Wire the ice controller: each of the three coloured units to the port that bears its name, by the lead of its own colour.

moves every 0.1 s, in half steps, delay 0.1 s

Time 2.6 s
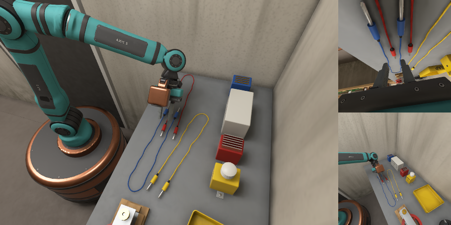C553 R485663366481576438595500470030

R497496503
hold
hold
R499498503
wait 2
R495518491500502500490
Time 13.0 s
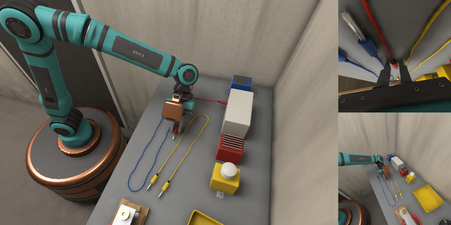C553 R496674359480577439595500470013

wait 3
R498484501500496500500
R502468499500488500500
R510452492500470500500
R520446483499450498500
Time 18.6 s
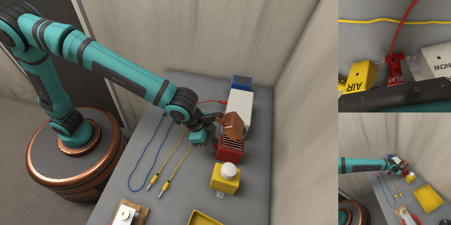C553 R532665335550585482533500594030

hold
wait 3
R487480505500494500500
R475466513500486500500
R458456532499470498500
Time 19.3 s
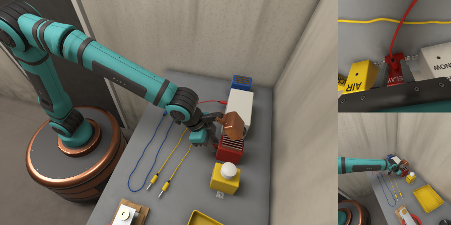C553 R532665335550585483532500595030

R449462550499454496500
R442474566500438494500
R440486576500426492500
R439492582501420492500
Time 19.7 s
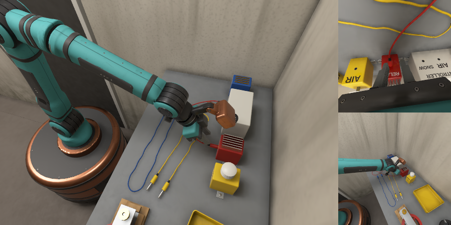C553 R525659341554584494511500599030

R439494585502418492500
R437498586503418492500
R436502586506418493500
R433506585506418494500
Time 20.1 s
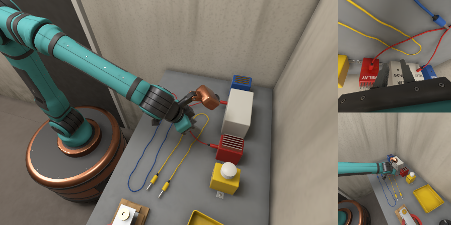C553 R514658356554581522461501592030

R431510585507416494500
R430516581508416495500
R432522576508418496500
R443522562506432497500
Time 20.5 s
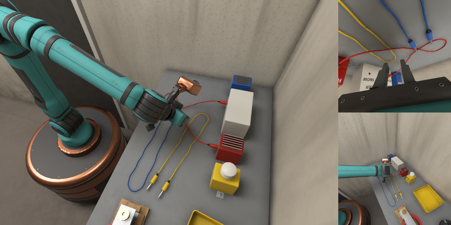C553 R504659368543579544428501569030

R457520546504448499500
R473512529503468501500
R485506515
hold
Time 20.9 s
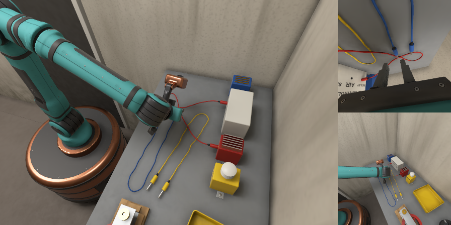C553 R497663376528577558409501542030

hold
hold
R503518512
R506538519500498500500
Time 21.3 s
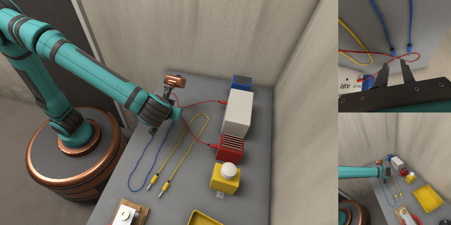C553 R496663377526577559408500540030

R508554523
R506554517
R503542512
R499526507
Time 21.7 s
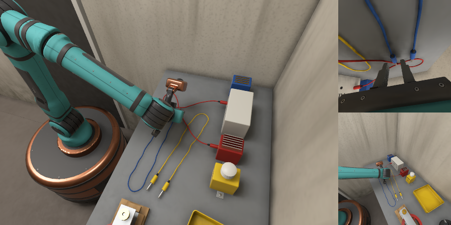C553 R497672380525577559408500539030

R497514503
hold
R498502501
hold
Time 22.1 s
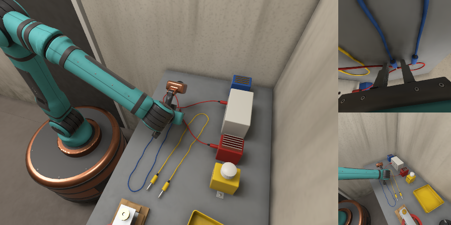C553 R497674380525577559408500539030

R499498503500500500470
R499498503
hold
hold
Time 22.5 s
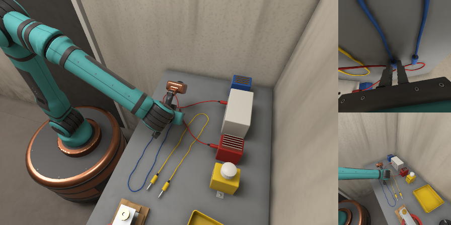C553 R497674380525577559408500539012

R498498501
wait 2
R505470507500504500500
R515444513500512500500
R537420529500530500500
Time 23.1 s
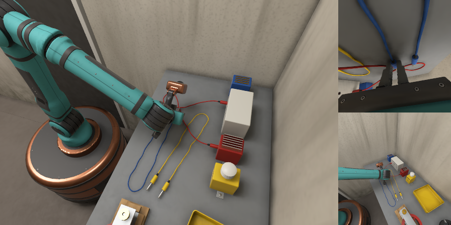C553 R497674380525577559408500540012

R557418546500548500500
R578432564499564498500
R590448574499574498500
R595468581500580497500
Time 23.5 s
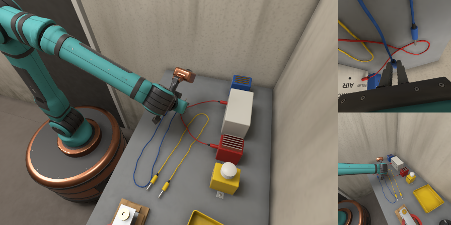C553 R505662386537577552419499559012

R597480582500582497500
R591490579500576497500
R581494572499570497500
R574498566499564497500
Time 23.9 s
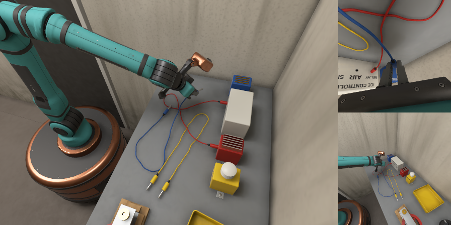C553 R523658400556578528456499590012

R566500560499558497500
R562502555499554497500
R561506550498550498500
R562512545500550498500
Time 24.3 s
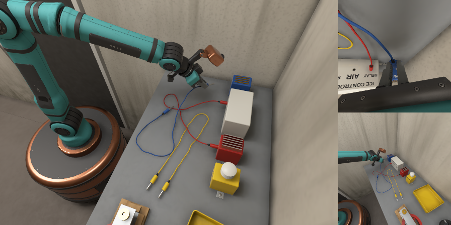C553 R534658409563578508488500599012

R563518541500552498500
R564524536500552498500
R556526524500548496500
R542526512500542498500
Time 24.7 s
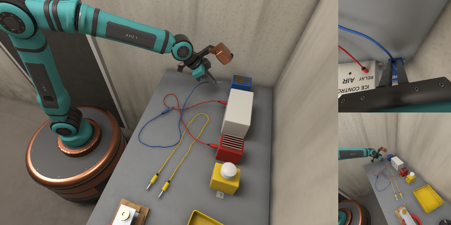C553 R543661415563577492513500599012

R526518505500530498500
R511510501
hold
hold
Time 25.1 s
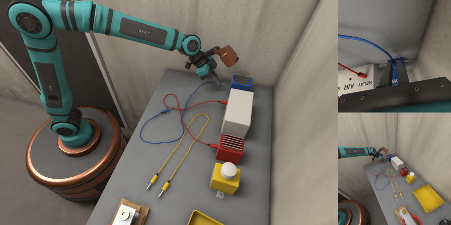C553 R549665417561577480532500595012

hold
R509500497
R520500491501500502500
R533500486
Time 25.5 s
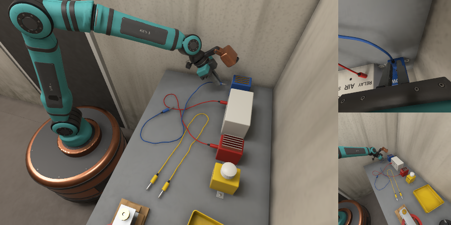C553 R549665416561577479532500595012

R540500486
R542498487
R540496488
R536498489
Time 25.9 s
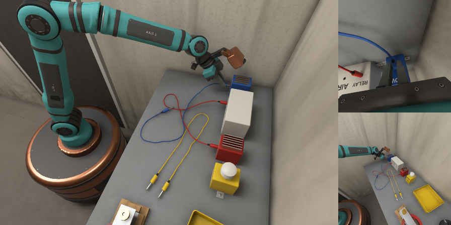C553 R556665414560578480532500595012

R531498491
R525498493
hold
hold
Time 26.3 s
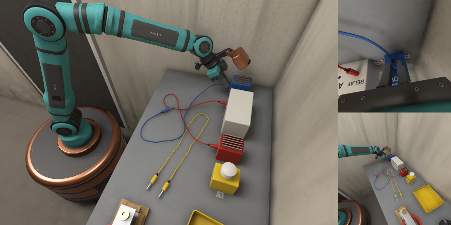C553 R559665413558579480532500595012

hold
R503498501
R495498504
R492498503
hold
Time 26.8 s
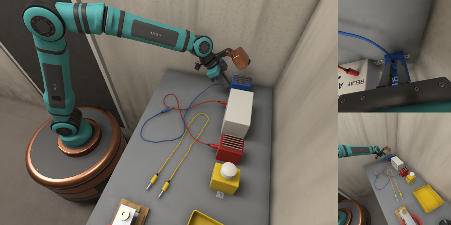C553 R559665413559578480532500595012

R494498502
hold
hold
R496498501500500500518
R498498501
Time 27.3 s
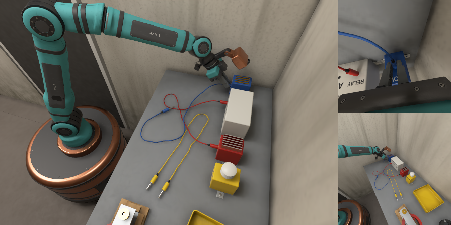C553 R559665413560577480532500595014

hold
hold
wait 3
R479476505498496501500
R455456505498488501500
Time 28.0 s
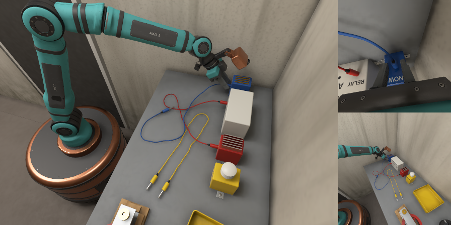C553 R559665413560577480532500595030

R425452492500474500500
R405466472500460500500
R401484460500450500500
R406492457500446500500
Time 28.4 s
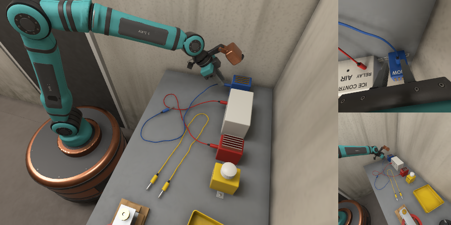C553 R549659412562578487521500598030

R413496460500446500500
R415496460500446500500
R412498462500446498500
R411498461500444498500
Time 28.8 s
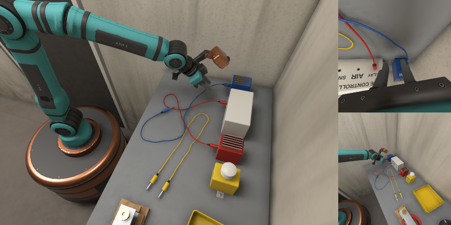C553 R534658405563578506491500600030

R401500458500438498500
R390500451500432500500
R378502447500424500500
R370506443502420501500
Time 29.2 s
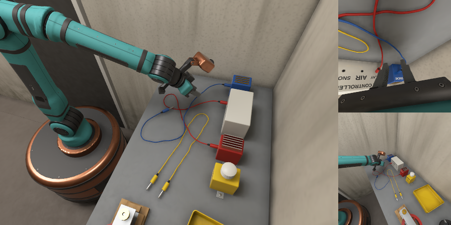C553 R516659396557577529454501589030

R365510442503418499500
R362518441502418501500
R376520448501426501500
R402518460501440502500
